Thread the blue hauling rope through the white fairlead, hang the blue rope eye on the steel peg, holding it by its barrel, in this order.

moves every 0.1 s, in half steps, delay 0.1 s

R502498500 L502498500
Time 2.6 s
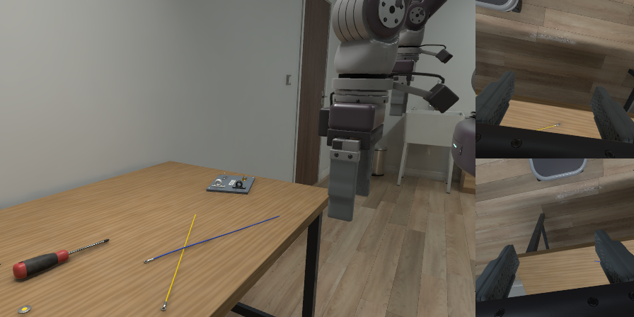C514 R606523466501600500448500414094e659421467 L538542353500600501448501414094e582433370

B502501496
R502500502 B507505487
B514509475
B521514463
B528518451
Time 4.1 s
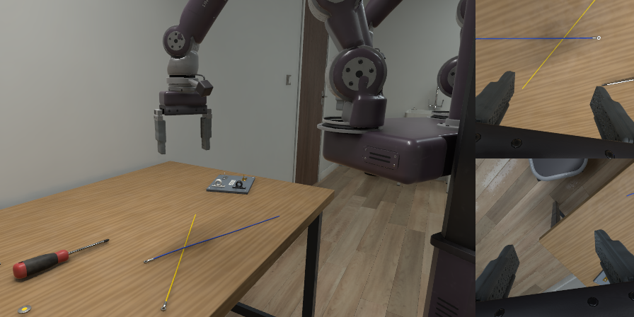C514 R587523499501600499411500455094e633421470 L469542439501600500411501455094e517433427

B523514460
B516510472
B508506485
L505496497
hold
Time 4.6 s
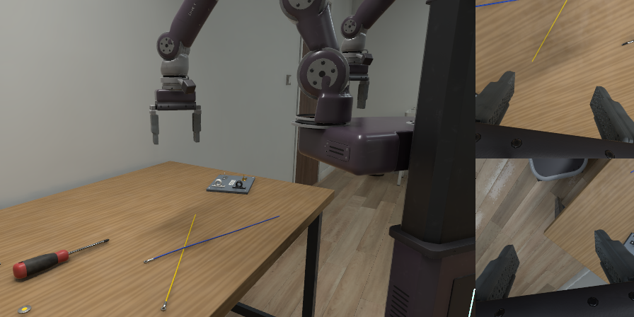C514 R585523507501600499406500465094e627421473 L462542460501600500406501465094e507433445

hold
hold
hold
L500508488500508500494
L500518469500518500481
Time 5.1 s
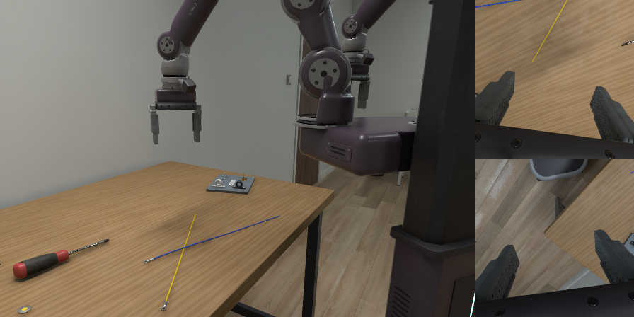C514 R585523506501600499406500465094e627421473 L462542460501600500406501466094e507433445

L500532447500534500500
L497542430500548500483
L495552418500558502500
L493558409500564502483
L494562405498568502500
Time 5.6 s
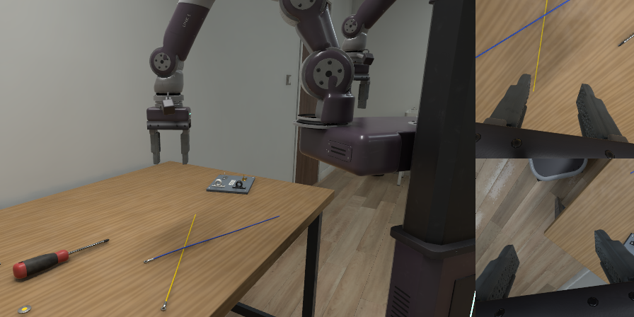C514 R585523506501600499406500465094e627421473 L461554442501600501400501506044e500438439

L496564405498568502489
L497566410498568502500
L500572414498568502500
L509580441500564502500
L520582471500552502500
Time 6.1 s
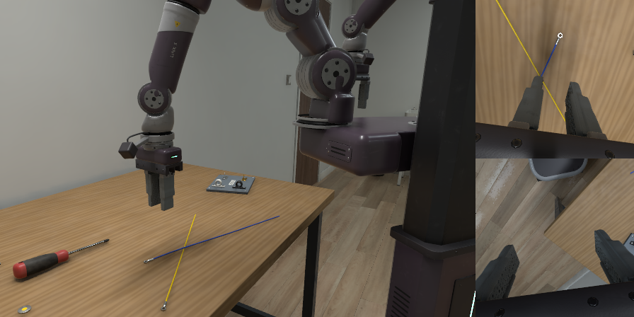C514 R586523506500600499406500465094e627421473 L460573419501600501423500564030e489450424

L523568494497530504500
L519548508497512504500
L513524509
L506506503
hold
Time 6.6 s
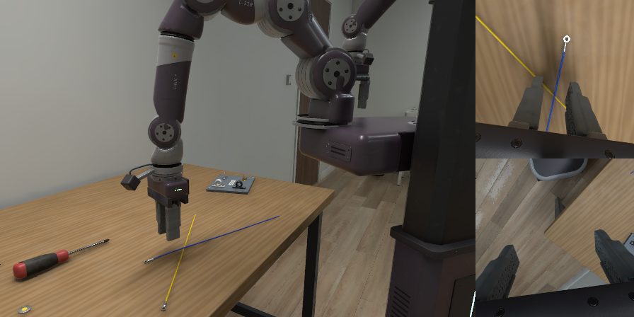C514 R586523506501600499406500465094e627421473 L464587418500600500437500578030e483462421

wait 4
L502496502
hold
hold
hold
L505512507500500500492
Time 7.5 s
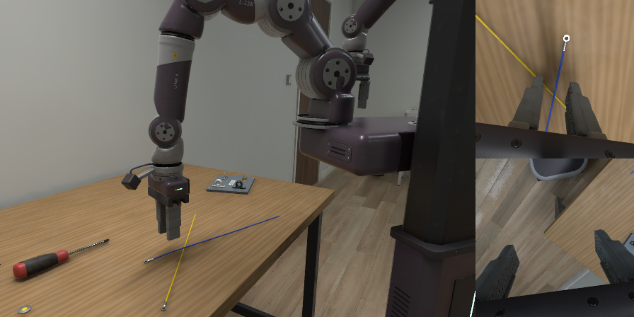C514 R586523506501600500406500465094e627421473 L464586418500600500437500577030e483462421

L508526514500500500483
L507538516
L507542518
L506536511
L505524505
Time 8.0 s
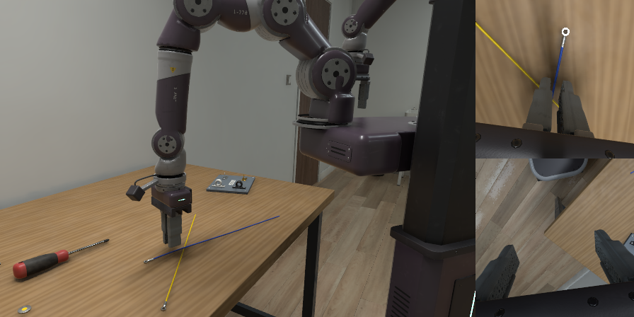C514 R585523506501600500406500465094e627421473 L465594421500600500437500577013e480468423

L502512502
L502502500
hold
hold
L502500500
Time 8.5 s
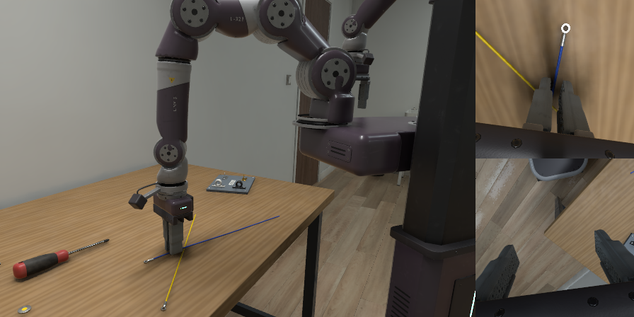C514 R586523506501600500406500465094e627421473 L465598422500600500437500577013e479472423

L500504500
L500508500502498500500
L500508500
L502498500500500500500
hold
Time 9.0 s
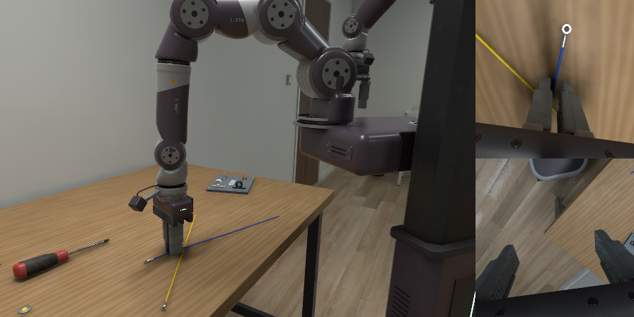C514 R586523506501600499406500465094e627421473 L465599422500600500436500577013e478473423

hold
hold
hold
hold
L500498500500500500487
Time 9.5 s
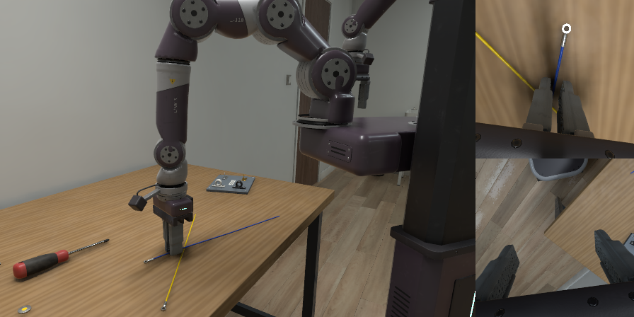C514 R586523506501600500406500465094e627421473 L465598422500600500436500577013e478472423

hold
hold
hold
hold
hold
L502496500
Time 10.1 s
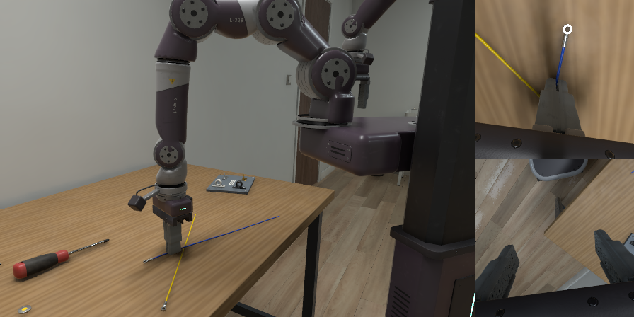C514 R586523506501600500406500465094e627421473 L465598422500600500436500577001e478472423

L502488500
L502478500
L502464500
L502456500
L502452500
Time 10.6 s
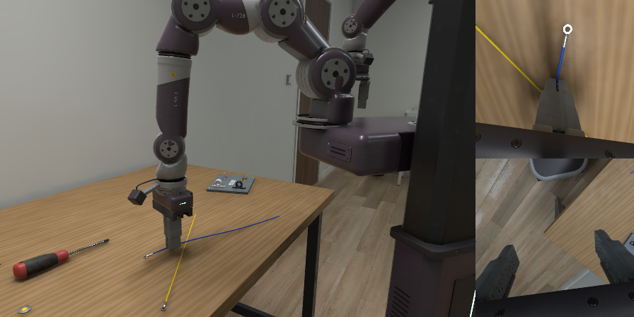C514 R585523506501600500406500465094e627421473 L465594422500600500436500577001e480468423

L502460500
L502478500
L500492500
hold
hold
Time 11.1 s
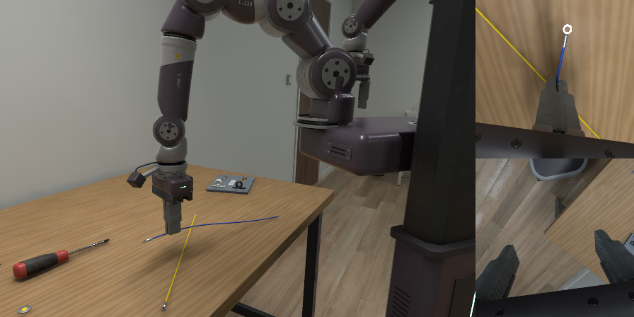C514 R586523506501600500406500465094e627421473 L465586422500600500436500577001e483461424

hold
hold
hold
hold
hold
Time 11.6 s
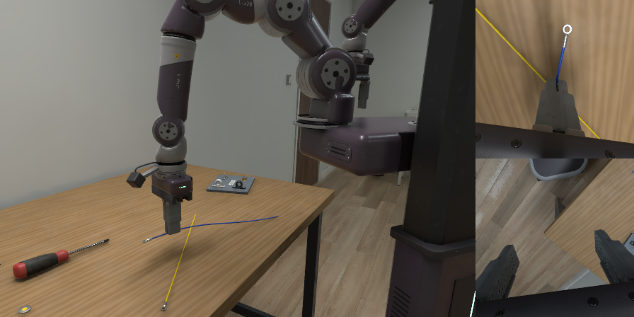C514 R586523506501600500406500465094e627421473 L465586422500600500436500577001e483461424

hold
hold
hold
hold
hold
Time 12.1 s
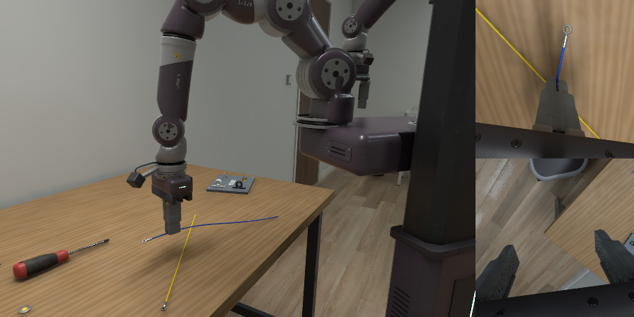C514 R586523506501600500406500465094e627421473 L465586422500600500436500577001e483461424

hold
hold
hold
hold
hold
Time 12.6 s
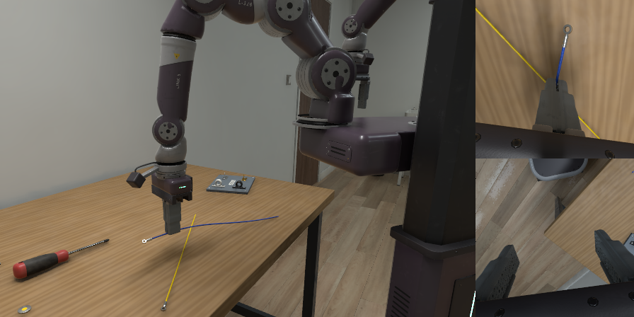C514 R586523506501600500406500465094e627421473 L465586422500600500436500577001e483461424

hold
hold
hold
hold
hold
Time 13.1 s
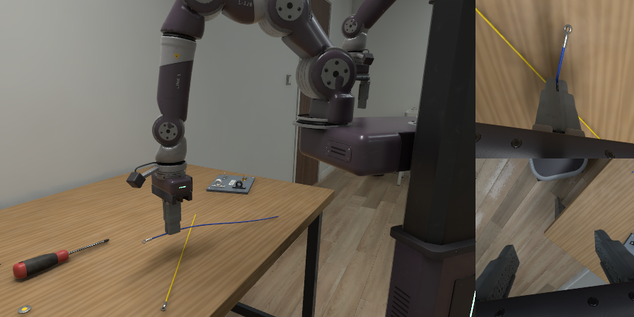C514 R586523506501600500406500465094e627421473 L465586422500600500436500577001e483461424

hold
hold
hold
hold
hold
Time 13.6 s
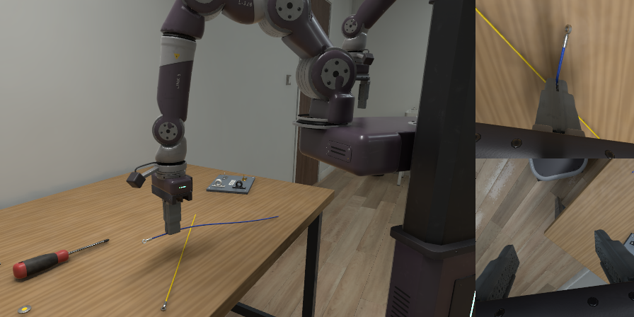C514 R586523506501600500406500465094e627421473 L465586422500600500436500577001e483461424

hold
hold
hold
hold
hold
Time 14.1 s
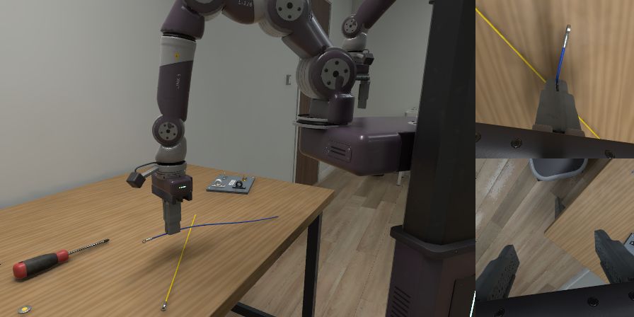C514 R586523506501600500406500465094e627421473 L465586422500600500436500577001e483461424

hold
hold
hold
hold
hold
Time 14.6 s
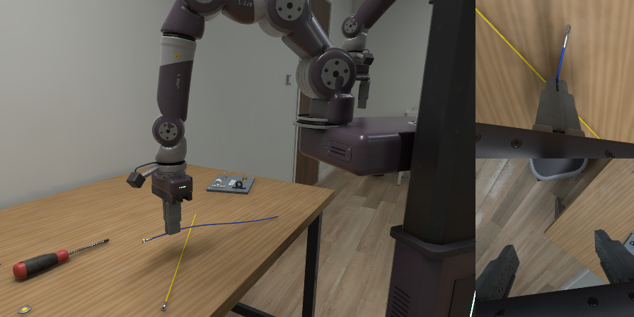C514 R586523506501600500406500465094e627421473 L465586422500600500436500577001e483461424

hold
hold
hold
hold
hold
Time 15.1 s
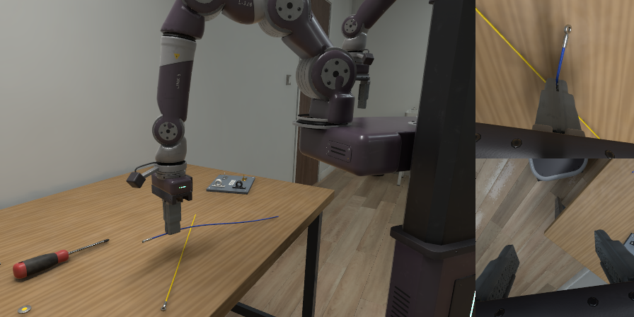C514 R586523506501600500406500465094e627421473 L465586422500600500436500577001e483461424

hold
hold
hold
hold
hold
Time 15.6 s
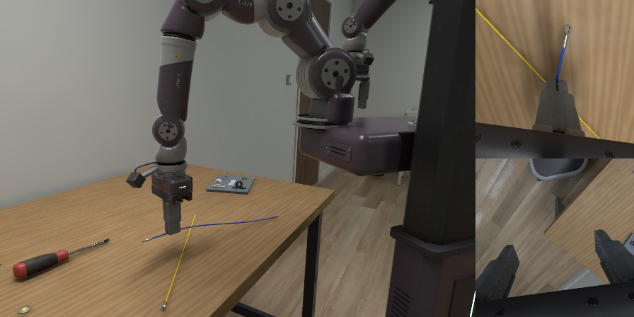C514 R586523506501600500406500465094e627421473 L465586422500600500436500577001e483461424

hold
hold
hold
hold
hold
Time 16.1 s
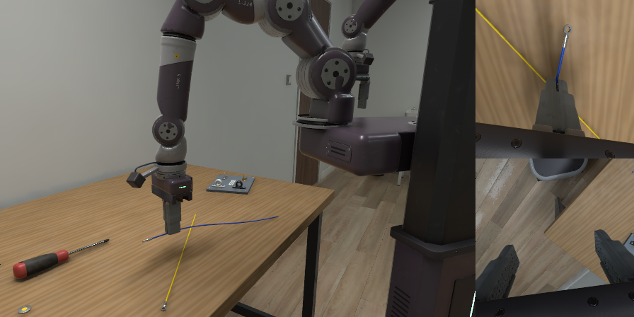C514 R586523506501600500406500465094e627421473 L465586422500600500436500577001e483461424

hold
hold
hold
hold
hold
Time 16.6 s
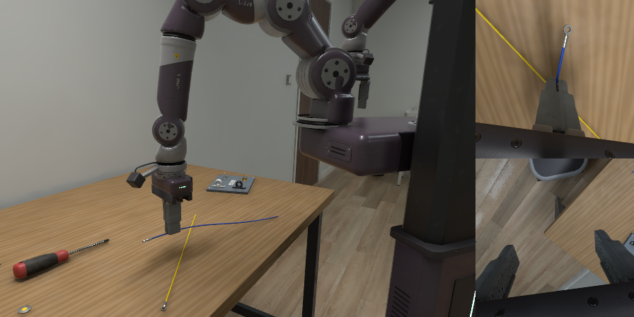C514 R586523506501600500406500465094e627421473 L465586422500600500436500577001e483461424

hold
hold
hold
hold
hold
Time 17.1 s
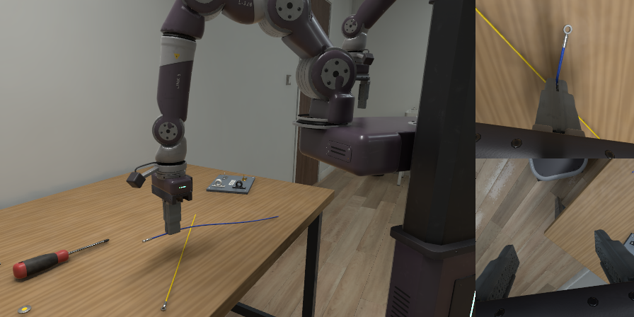C514 R586523506501600500406500465094e627421473 L465586422500600500436500577001e483461424

hold
hold
hold
L502494500
L500476498
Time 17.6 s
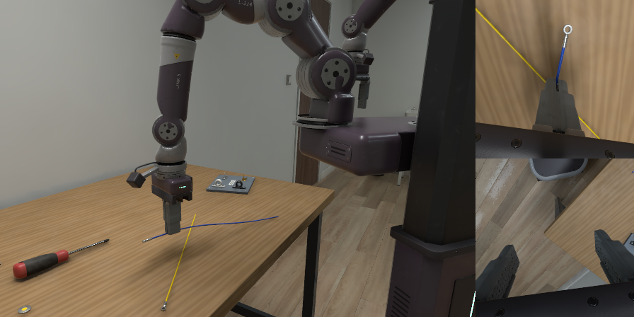C514 R586523506501600500406500465094e627421473 L465586422500600500436500577001e483461424

L497452495
L495422495
L495402495500498500500
L495390493500484500500
L495392495500466500500
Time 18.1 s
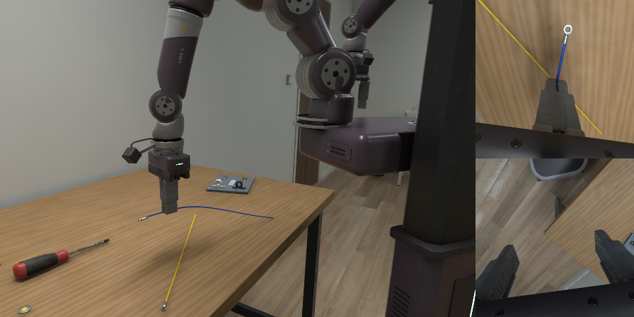C514 R585523506501600500406501465094e627421473 L464571421500600500436500577001e491449424

L495406503500446498500
L499424514500434498500
L503438527500428498500
L507446540500428500500
L511460551500428500500
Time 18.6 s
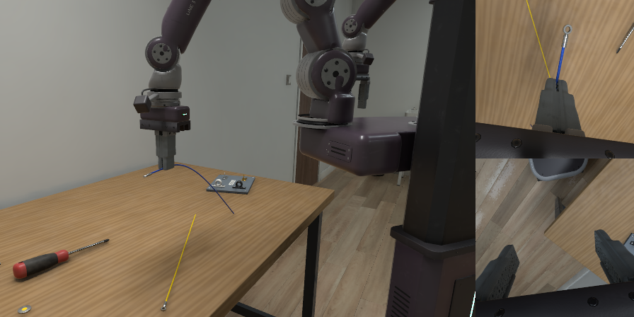C514 R585523506501600500406501465094e627421473 L463548423500600500407500537001e504435428

L513474558500430498500
L512484563500430498500
L514492566502428500500
L516498566502428500500
L516498566502428500500
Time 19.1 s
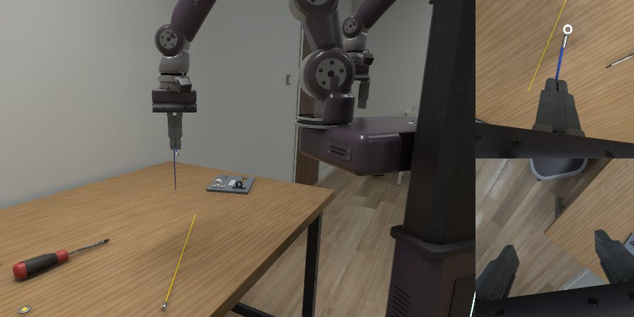C514 R585523506501600500406501465094e627421473 L465542439500600499404500471001e510431436

L515498568502430500500
L515500568502430500500
L516500566502430500500
L516500566502430500500
L516500566502430500500
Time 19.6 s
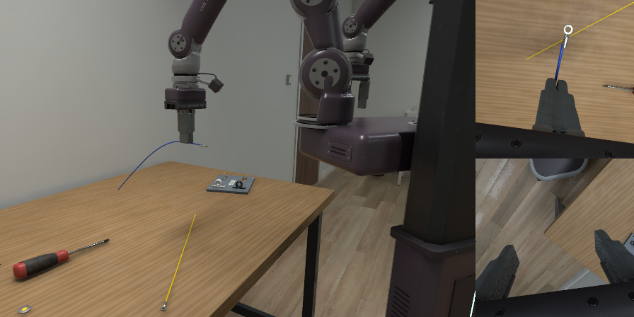C514 R586523506501600500406500465094e627421473 L469541457500600499443499418001e512430444

L518500567502428500500
L518498567502428500500
L516498566502430500500
L516500566504430501500
L516500566504430501500
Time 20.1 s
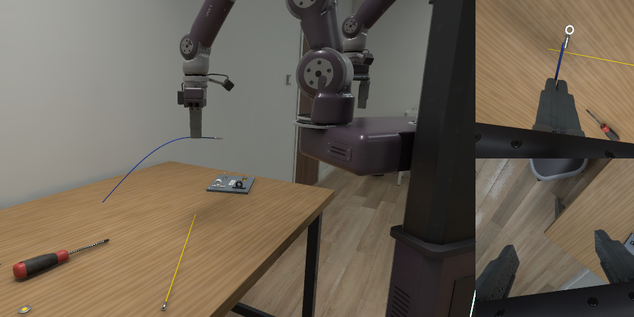C514 R586523506501600500406500465094e627421473 L473541474500600499506499400001e513432452

L516504566502428500500
L514510564502430500500
L514518564502428500500
L515524560502428500500
L514534556502430500500
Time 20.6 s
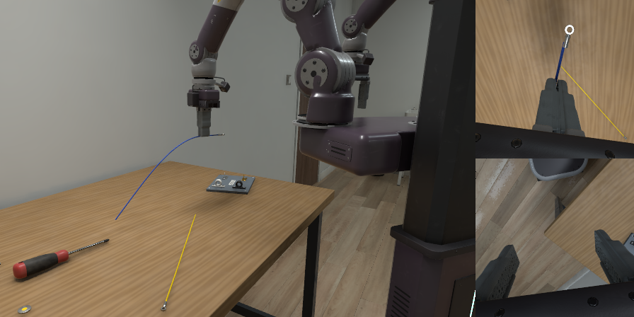C514 R586523506501600500406500465094e627421473 L477544492500600499567499425001e513435462

L511546551504430501500
L511566549504436501500
L511586547502446500500
L510602543502470500500
L509610538
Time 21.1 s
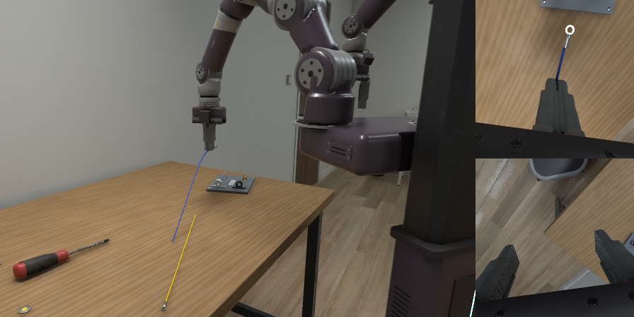C514 R586523506501600500406500465094e627421473 L480559506501600499597499477001e508446474

L508606534
L507592528
L506570522
L506546513
L505524507502500502500
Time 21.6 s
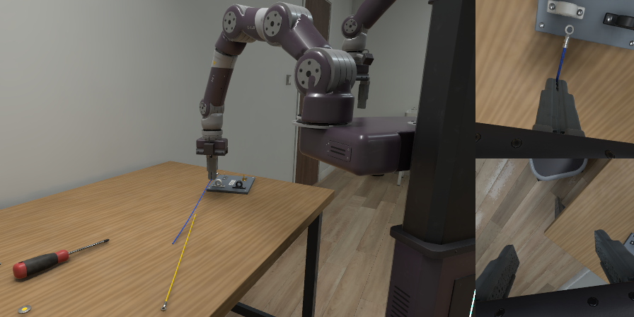C514 R585523506501600499406500465094e627421473 L481584514501600500598499481001e503466487

hold
hold
hold
hold
hold
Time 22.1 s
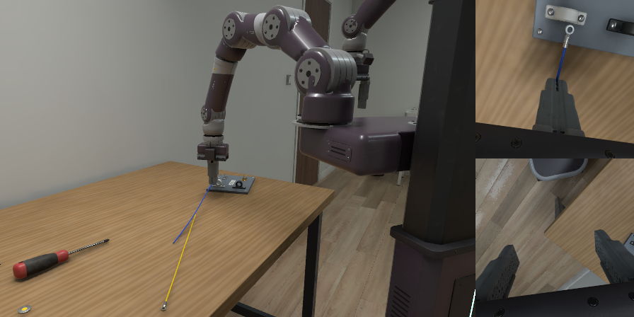C514 R586523506501600499406500465094e627421473 L482587515500600500598500481001e503469488

L501498496
hold
hold
hold
L501506496500498500500
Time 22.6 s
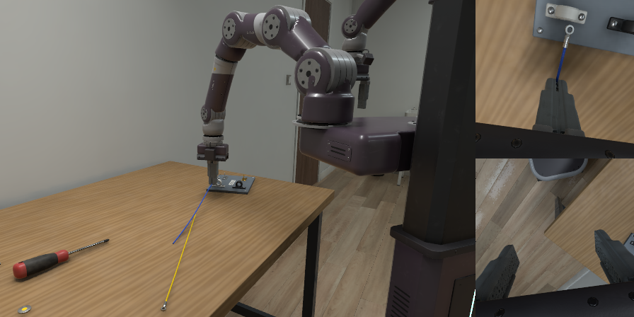C514 R586523506501600499406500465094e627421473 L482587515500600500598500481001e503469488

L499516494
L499522496500498500500
L498522498
L500514500
L502508502
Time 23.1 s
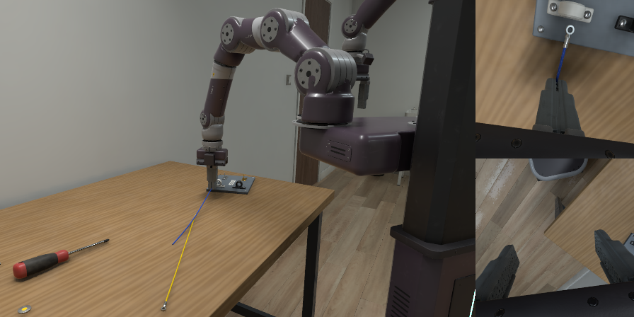C514 R585523506501600499406500465094e627421473 L481592514500600500598500482001e501473489

L502502509
L504498513
L505498515
L506498520
L507496526
